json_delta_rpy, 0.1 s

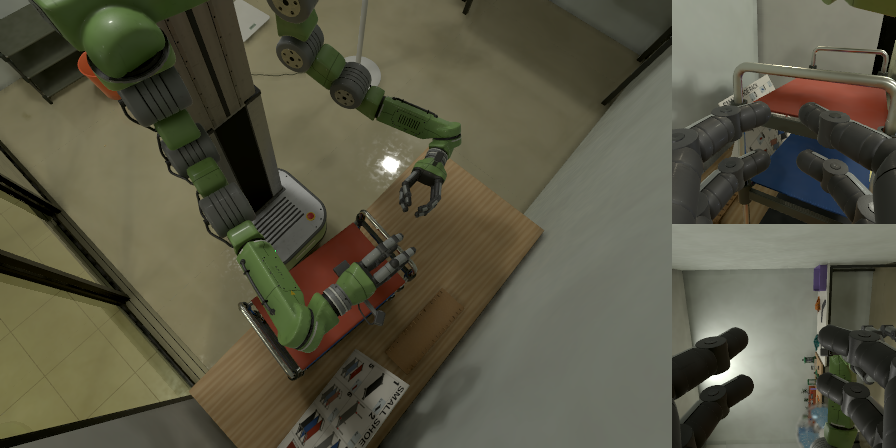R 637 -70 564, 16 99 -1, 1 -1 -100, 45, tips 18 -31 146, 18 30 146, -18 31 147, -18 -30 146. L 579 109 390, 28 -96 0, -96 -28 0, 18, tips 19 17 147, 18 -17 147, -18 -17 146, -18 17 147. Base. Camera 670 -336 1303, -21 28 -94, 73 68 3

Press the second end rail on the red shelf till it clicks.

{"done": true}
